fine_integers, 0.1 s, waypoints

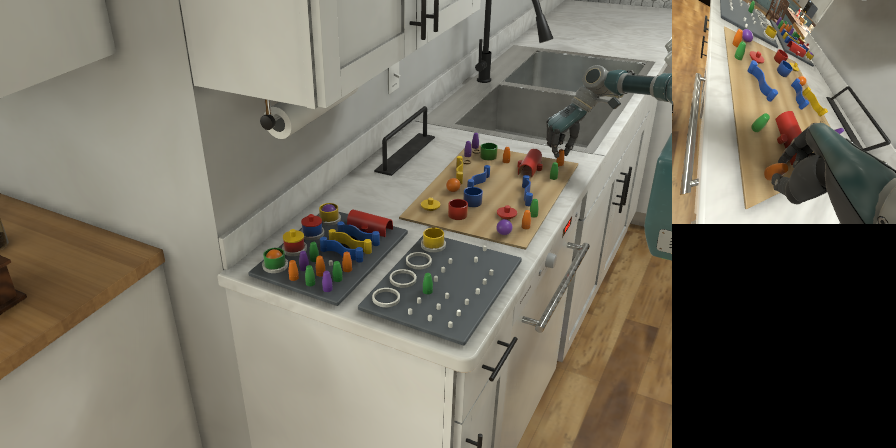R 444 -548 48, 1 0 -100, 64 77 1, 5, tips 15 31 124, 16 60 125, 7 44 71, -10 41 63, -21 39 57. Base. Camera -31 1332 955, 48 -71 -52, -84 -53 -5
44379,-54761,4781,10675,29453,110,522,1532,3142,12391,1558,5976,12530,653,4351,7126,-987,4054,6304,-2088,3945,5706,0,0,0

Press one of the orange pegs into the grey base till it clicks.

44394,-54792,7705,10674,29445,111,0,1612,4216,12068,1680,4914,12204,653,4351,6826,-990,4058,6091,-2036,3896,5586,3,-11,2
